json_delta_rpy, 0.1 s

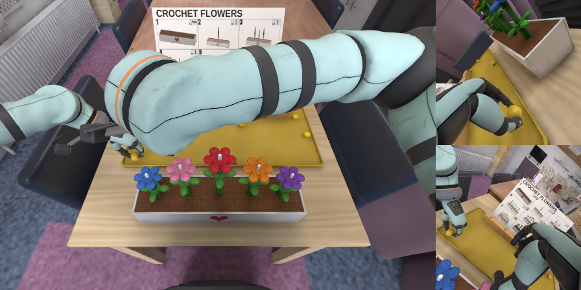R 439 87 958, 2 13 -99, 100 1 2, 33, tips 13 8 92, 13 71 93, 5 36 62. L 508 235 781, 0 0 -100, -2 100 0, 8, tips 13 -25 104, 13 -55 105, 5 -37 55. Base. Head 0 40. Camera 206 2 1253, 58 0 -81, 0 -100 0

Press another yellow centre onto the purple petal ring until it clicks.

{"right": {"position": {"x": 11.5, "y": -18.3, "z": 1.4}, "rotation": {"roll": 1.0, "pitch": 0.1, "yaw": 0.1}, "grip": 0.41}, "left": {"position": {"x": -6.9, "y": -12.7, "z": 16.5}, "rotation": {"roll": 0.1, "pitch": 0.3, "yaw": 1.9}, "grip": 0.00}}
